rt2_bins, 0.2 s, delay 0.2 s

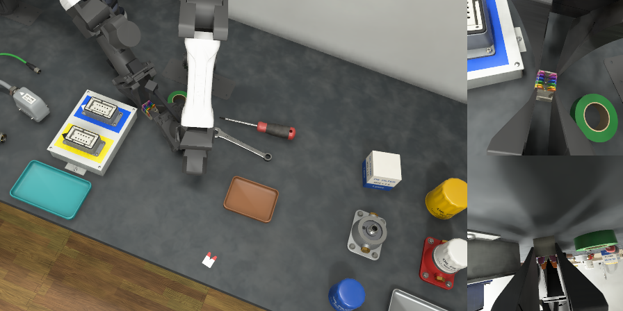R 205 203 22, 30 68 -67, -92 40 -1, 26. L 225 246 38, -31 -65 -70, -91 42 2, 21. Camera 770 551 998, -46 -7 -88, -35 93 11

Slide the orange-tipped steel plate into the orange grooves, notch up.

0 128 128 128 128 128 128 200 128 128 128 128 127 128 133
